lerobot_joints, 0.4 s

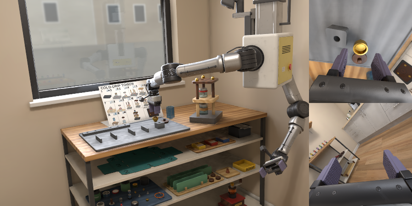R joints -29 -5 -58 58 -60 44 -129, -98 238 682, -7 100 5, 85 8 -52, 94. L joints 82 26 -101 63 90 -73 -75, 650 204 904, 0 -1 -100, 92 -39 0, 55. Torso joints 449. Base. Camera -512 1635 1344, 62 -76 -21, -78 -62 -6
{"right_j1.pos": -28.7, "right_j2.pos": -5.4, "right_j3.pos": -57.7, "right_j4.pos": 58.3, "right_j5.pos": -60.0, "right_j6.pos": 43.9, "right_j7.pos": -129.0, "right_grip.pos": 100, "left_j1.pos": 81.6, "left_j2.pos": 26.3, "left_j3.pos": -101.1, "left_j4.pos": 63.4, "left_j5.pos": 90.3, "left_j6.pos": -73.2, "left_j7.pos": -75.2, "left_grip.pos": 58, "t1.pos": 449.3, "forward.pos": 0.0, "left.pos": 0.0, "turn_left.pos": 0.0}

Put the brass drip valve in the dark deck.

{"right_j1.pos": -28.7, "right_j2.pos": -5.4, "right_j3.pos": -57.7, "right_j4.pos": 58.3, "right_j5.pos": -60.0, "right_j6.pos": 43.9, "right_j7.pos": -129.0, "right_grip.pos": 100, "left_j1.pos": 79.1, "left_j2.pos": 24.9, "left_j3.pos": -101.2, "left_j4.pos": 60.6, "left_j5.pos": 89.1, "left_j6.pos": -71.6, "left_j7.pos": -76.6, "left_grip.pos": 58, "t1.pos": 449.2, "forward.pos": 0.2, "left.pos": -0.1, "turn_left.pos": 0.0}
